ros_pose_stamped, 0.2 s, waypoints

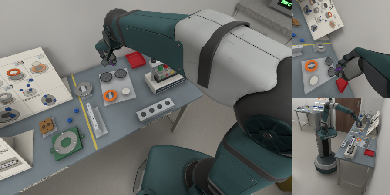R 383 435 1061, 17 -7 -98, 40 92 0, 6, tips 14 35 124, 24 56 125, 6 57 125. Base. Camera 6 190 1462, 51 13 -85, 25 -97 0
pose: {position: {x: 0.3832, y: 0.4349, z: 1.0612}, orientation: {x: 0.203, y: 0.975, z: -0.018, w: 0.090}}
gripper: {position: 0.0058}
thumb: {thumb_x: 0.0143, thumb_y: 0.0354, thumb_z: 0.1239}
index: {index_x: 0.0237, index_y: 0.0555, index_z: 0.1252}
middle: {middle_x: 0.0064, middle_y: 0.0568, middle_z: 0.1246}
base: {forward: 0.0000, left: 0.0000, turn_left: 0.000}

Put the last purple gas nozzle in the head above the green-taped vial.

pose: {position: {x: 0.4148, y: 0.3947, z: 1.0827}, orientation: {x: 0.244, y: 0.965, z: -0.027, w: 0.091}}
gripper: {position: 0.0000}
thumb: {thumb_x: 0.0157, thumb_y: 0.0423, thumb_z: 0.1219}
index: {index_x: 0.0233, index_y: 0.0510, index_z: 0.1237}
middle: {middle_x: 0.0063, middle_y: 0.0541, middle_z: 0.1236}
